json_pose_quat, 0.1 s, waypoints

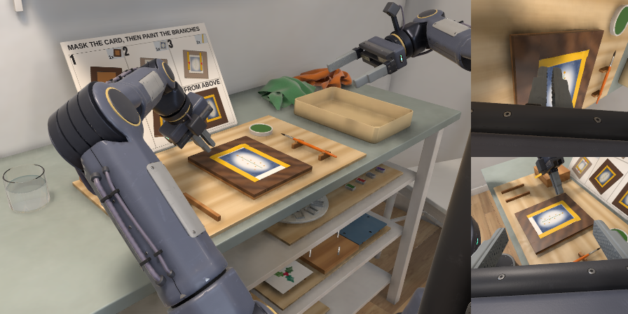R 529 -259 223, 11 91 -41, 99 -12 0, 110. L 601 44 65, 20 -58 -79, 25 -75 62, 6. Base. Camera -265 373 506, 81 -37 -45, -41 -91 3
{"right": {"position": [0.529, -0.259, 0.223], "rotation": [0.360, -0.629, -0.555, -0.408], "gripper": 0.110}, "left": {"position": [0.601, 0.044, 0.065], "rotation": [0.321, 0.933, 0.154, 0.053], "gripper": 0.006}, "base": [0.000, 0.000, 0.000]}

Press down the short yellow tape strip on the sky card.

{"right": {"position": [0.529, -0.260, 0.222], "rotation": [0.358, -0.629, -0.555, -0.409]}, "left": {"position": [0.627, -0.031, 0.071], "rotation": [0.323, 0.933, 0.152, 0.050], "gripper": 0.008}}
